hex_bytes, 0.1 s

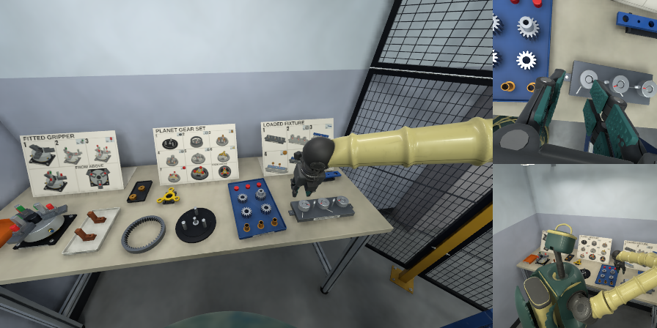R 203 467 471, 6 93 37, 100 -6 1, 38. Head 23 37. Camera 656, 0 60 80, 100 0 0

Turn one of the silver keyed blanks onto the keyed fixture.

8358898E38406E77ADBC2800800
